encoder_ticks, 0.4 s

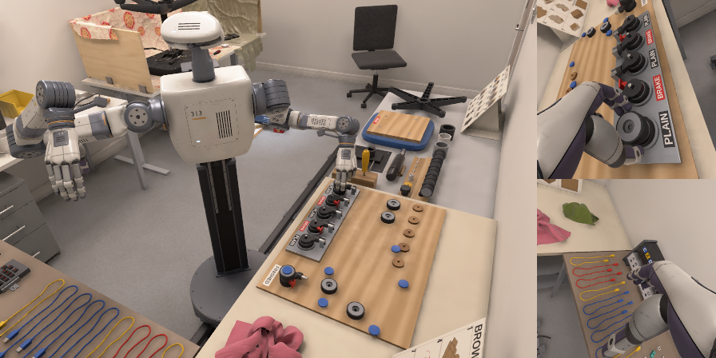R joints 26 86 18 130 91 -98 39, 380 -365 416, 0 0 -100, 100 0 0, 96, tips 15 -12 123, 21 106 124, 4 106 125, -13 107 122, -28 104 102. L joints -51 12 64 127 82 -82 -59, 154 453 69, -1 -1 -100, -92 40 0, 56, tips 15 -12 125, 24 -82 126, 6 -82 126, -10 -41 60, -22 -40 54. Torso joints 729. Base. Camera 1268 -71 959, -80 17 -58, 25 97 -5
2340,3027,2253,3529,3087,938,2495,96,15,-12,123,21,106,124,4,106,125,-13,107,122,-28,104,102,1467,2181,2777,3495,2982,1112,1381,56,15,-12,125,24,-82,126,6,-82,126,-10,-41,60,-22,-40,54,729,0,0,2048

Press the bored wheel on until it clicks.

2340,3028,2253,3529,3088,939,2495,96,15,-12,123,21,106,124,4,106,125,-13,107,122,-28,104,102,1456,2189,2806,3519,3004,1100,1403,55,15,-11,124,24,-82,126,6,-82,126,-10,-41,65,-22,-40,57,729,0,0,2048
